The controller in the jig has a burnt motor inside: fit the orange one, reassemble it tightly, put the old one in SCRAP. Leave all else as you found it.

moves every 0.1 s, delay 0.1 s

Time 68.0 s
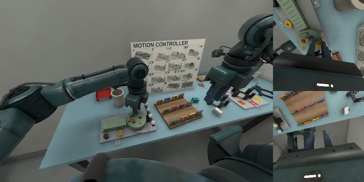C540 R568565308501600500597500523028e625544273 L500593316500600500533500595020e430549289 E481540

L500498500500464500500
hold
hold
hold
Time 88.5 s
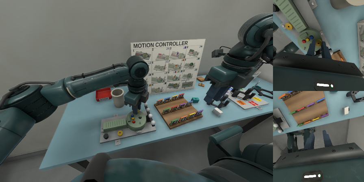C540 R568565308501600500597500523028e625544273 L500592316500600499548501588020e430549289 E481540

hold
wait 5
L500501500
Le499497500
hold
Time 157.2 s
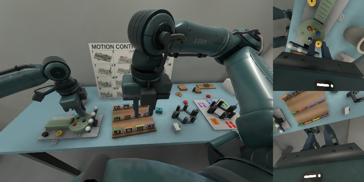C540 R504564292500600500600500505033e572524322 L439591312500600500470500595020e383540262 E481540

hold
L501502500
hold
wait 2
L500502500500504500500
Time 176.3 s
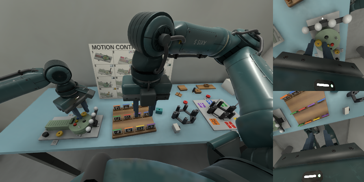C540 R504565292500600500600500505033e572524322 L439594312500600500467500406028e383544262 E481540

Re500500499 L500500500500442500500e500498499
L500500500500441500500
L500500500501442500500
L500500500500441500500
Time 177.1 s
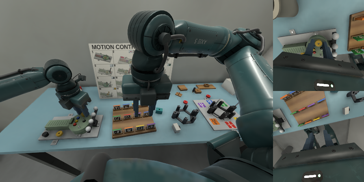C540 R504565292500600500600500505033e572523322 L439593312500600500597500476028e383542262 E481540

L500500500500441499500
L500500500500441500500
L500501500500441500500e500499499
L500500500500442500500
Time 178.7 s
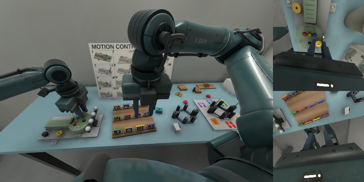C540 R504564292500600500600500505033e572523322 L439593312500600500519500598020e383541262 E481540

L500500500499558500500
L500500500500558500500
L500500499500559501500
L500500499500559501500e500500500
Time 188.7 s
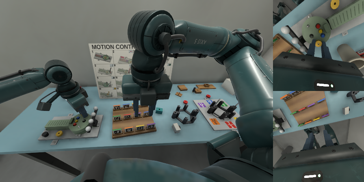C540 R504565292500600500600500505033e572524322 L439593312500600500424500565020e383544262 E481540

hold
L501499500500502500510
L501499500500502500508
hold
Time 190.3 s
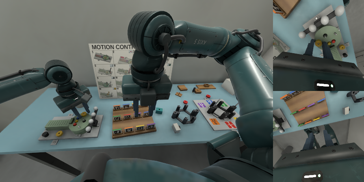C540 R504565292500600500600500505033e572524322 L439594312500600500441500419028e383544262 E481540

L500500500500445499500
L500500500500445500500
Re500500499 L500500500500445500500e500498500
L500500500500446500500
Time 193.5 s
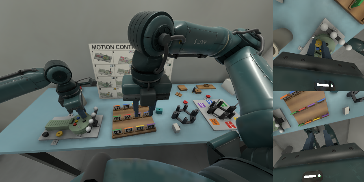C540 R504565292500600500600500505033e573524322 L439594312500600500539500408021e383543262 E481540

L500500500500525500500
hold
hold
hold
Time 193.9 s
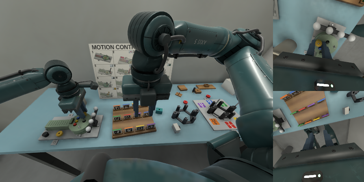C540 R504565292500600500600500505033e573524322 L439594312500600500512500401022e383544262 E481540

L501500500500501500510
L501500500500501500506
hold
hold
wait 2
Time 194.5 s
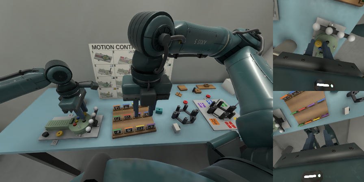C540 R504565292500600500600500505033e573524322 L439594312500600500511500401028e383544262 E481540

L499490500500499500500
L497480498500495500500e498486497
L489479492500480500500
L482485484500464500500
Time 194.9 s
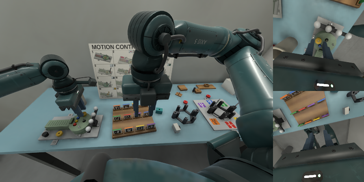C540 R504565292500600500600500505033e572523322 L438588312500600500517500401028e383541262 E481540

L476493479500452500500
L473500476500446500500
L471504475500443500500
L471506476500443500500e482500464
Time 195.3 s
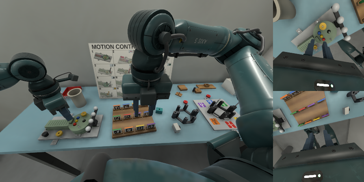C540 R504564292500600500600500505033e572523322 L428586303500600500576500435028e376539252 E481540

L474510478499448500500
L479514481499455500500
L487516488499472500500
L494515495500488500500
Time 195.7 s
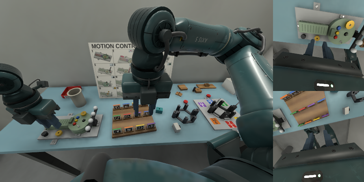C540 R504564292500600500600500505033e573523321 L418590294500600500600500500028e369540238 E481540

L499510499
L500506500
hold
hold
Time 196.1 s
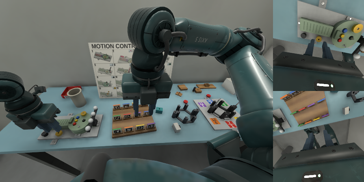C540 R504564292500600500600500505033e572523321 L417593294500600500600500504028e369542236 E481540

L500500500
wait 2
L501508501
L501516501
L501518501
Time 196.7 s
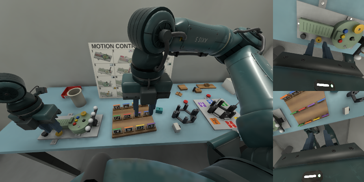C540 R504564292500600500600500505033e572523322 L418596294500600500600500504028e369542236 E481540

L500514500
L500509500
L500505500
L500502500
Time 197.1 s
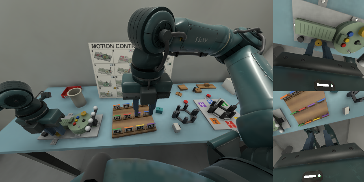C540 R504564292500600500600500505033e572523321 L418601294500600500600500504028e369545237 E481540

hold
hold
L500500500500500500485
hold
hold
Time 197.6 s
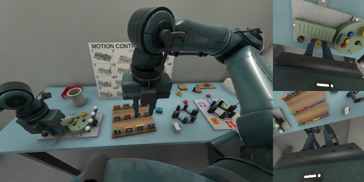C540 R504564292500600500600500505033e572523321 L418601294500600500600500504025e369545237 E481540

hold
hold
hold
L500490500
L500480500
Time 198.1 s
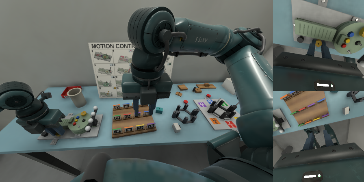C540 R504564292500600500600500505033e572523321 L418601294500600500600500504020e369545237 E481540

L501471500500498500500
L503468500499494500500e501484503
L508468502500484500500
L513472502500472500500
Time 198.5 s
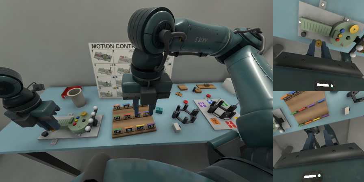C540 R504564292500600500600500505033e572523321 L418589294500600500599500510020e369541237 E481540

L518481503500461500500
L521490504500453500500
L524495504500447500500
L525495504500444500500e510491520
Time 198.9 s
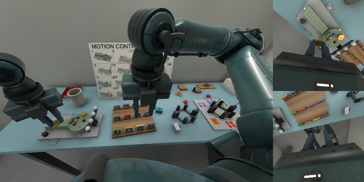C540 R504564292500600500600500505033e572523321 L426582295500600500577501563020e371537243 E481540

L526495504500443500500e510489519
L526497504500443500500e510490518
L522503503500452500500e510495516
L516509502501463500500e507499511
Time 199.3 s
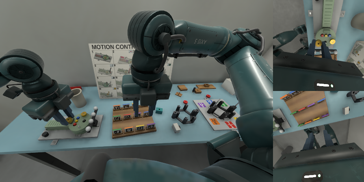C540 R504565292500600500600500505033e572523322 L437581297499600499509501600020e376533251 E481540

L509513501501478500500e503504506
L503514501e500506502
L501511500e499504500
L500506500
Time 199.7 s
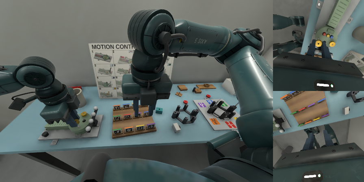C540 R504564292500600500600500505033e572523322 L440586297500600500482500598020e378534255 E481540

hold
hold
hold
L499505500
L499509500
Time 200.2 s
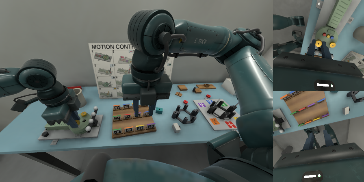C540 R504564292500600500600500505033e572523322 L440587297500600500482500598020e378534255 E481540

L499510499
L499508500
L499507500
L500506500
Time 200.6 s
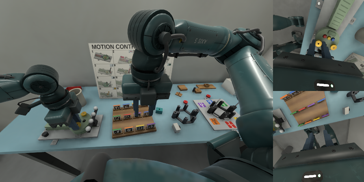C540 R504564292500600500600500505033e572523322 L439591297500600500482500598020e378536255 E481540

L500504500
L500502500
hold
L500503500
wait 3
L500503500500504500500
L500503500500523500500
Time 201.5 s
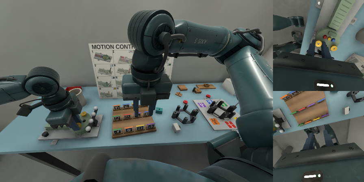C540 R504565292500600500600500505033e572523322 L439592297500600500482500598020e377537255 E481540

L500503500500543500500
L500503500499555500500
L500502500499557500500e501501501
L500502500499558500500
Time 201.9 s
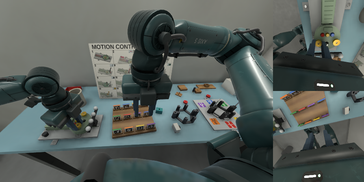C540 R504564292500600500600500505033e572523322 L439592297500600500532500595020e377538255 E481540

L500502500499558500500
L500502500499558500500
L500502500499558500500e499502500
L500502500499557500500
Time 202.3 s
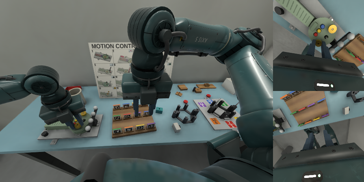C540 R504564292500600500600500505033e572523322 L440592298500600500591500541020e377538255 E481540

L500502500500557500500
L500502500500557500500e500502500
L500502500499557500500
L499502500499558500500
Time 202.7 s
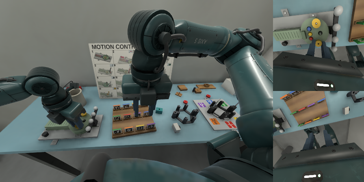C540 R504565292500600500600500505033e572523322 L440592297500600500593500462020e377540255 E481540

L499502500500557500500
L499502500500557500500e499500499
L499502500500557500500
L499502500500557500500
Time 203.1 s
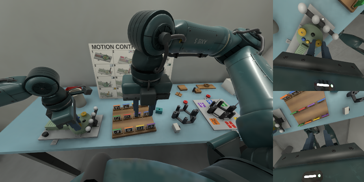C540 R504565292500600500600500505033e572524322 L440593297500600500536500407020e377541255 E481540

L499501500500558500500
L499501500500557500500
L499501500500557500500
L499501500500557500500e501500500
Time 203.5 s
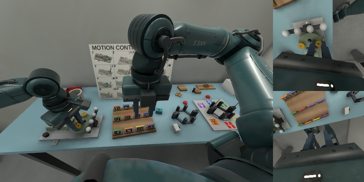C540 R504566292500600500600500505033e572524322 L440593297500600500456500410020e377542255 E481540

L499501500500557500500
L499501500500557500500
L499501500500557500500
L499501500500558500500e502498501
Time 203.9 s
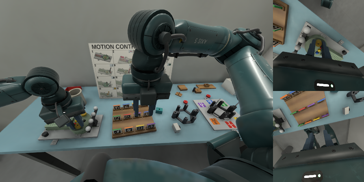C540 R504564292500600500600500505033e572523322 L440592297500600500405500470020e377542255 E481540

L499501500500557500500
L500501500500557500500
L500501500500552500500
L500501500500534500500
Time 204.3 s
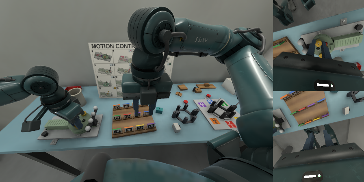C540 R504564292500600500600500505033e572523321 L440592297500600500413500550020e377542255 E481540

hold
hold
hold
L500501500500497500510
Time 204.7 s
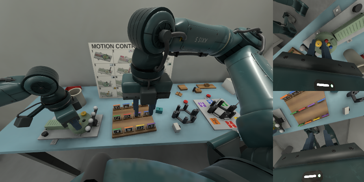C540 R504564292500600500600500505033e572523322 L440592297500600500432501574020e377542255 E481540

L500501500500491500508
L500501500500472500500
L500501500500453500500e500497500
L500501500500443500500
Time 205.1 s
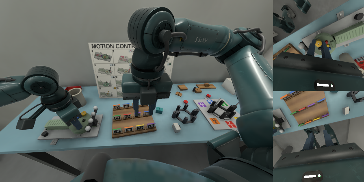C540 R504564292500600500600500505033e572523322 L440592297500600500416501554021e377542255 E481540

L500500500500441500500
L500500500500441500500e500498500
L500499501500441500500
L500500500500441500500
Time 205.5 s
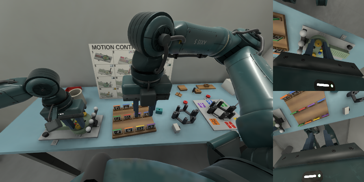C540 R504565292500600500600500505033e573524322 L440593297500600500404500473028e377543255 E481540

Re500500499 L500501500500441500500e501497501
L500500500500441501500
L500499500500441500500
L500499500500442500500
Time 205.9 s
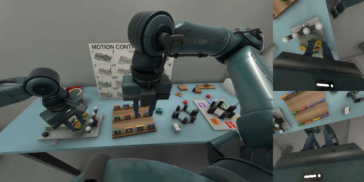C540 R504565292500600500600500505033e573523321 L440593297500600500456499410028e377541255 E481540

L500500500500442500500e500498500
L500500500500441500500
L500500500500441500500
L500500500500442500500e499497499
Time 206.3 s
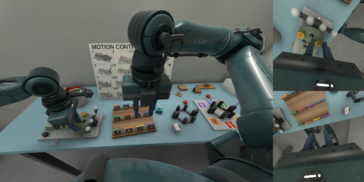C540 R504565292500600500600500505033e573523321 L439593297500600500537500407028e377541255 E481540

L500500500500441500500
L500500500500441500500
L500500500500441500500
L500500500500442500500e500497500
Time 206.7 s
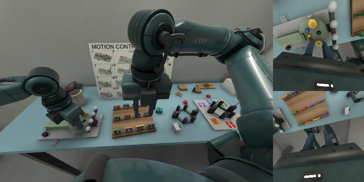C540 R504564292500600500600500505033e573523321 L439592297500600499594500465028e377540255 E481540

L500500500500442500500
L500500500500442500500
L500501500500442500500e501495500
L500500500500441500500
